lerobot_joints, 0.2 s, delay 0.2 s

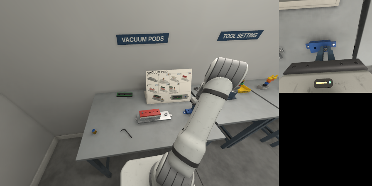R joints 44 39 98 0 43 -44, 461 -389 45, 0 1 -100, -1 -100 -1, 12. Torso joints 513. Base. Camera 7 138 691, 74 -11 -67, -15 -99 0
{"j1.pos": 44.3, "j2.pos": 38.6, "j3.pos": 98.2, "j4.pos": 0.5, "j5.pos": 43.5, "j6.pos": -44.1, "grip.pos": 11, "t1.pos": 512.7, "forward.pos": 0.0, "left.pos": 0.0, "turn_left.pos": 0.0}

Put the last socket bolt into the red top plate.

{"j1.pos": 44.3, "j2.pos": 37.8, "j3.pos": 98.1, "j4.pos": 0.5, "j5.pos": 44.3, "j6.pos": -44.1, "grip.pos": 0, "t1.pos": 512.8, "forward.pos": 0.0, "left.pos": 0.0, "turn_left.pos": 0.0}
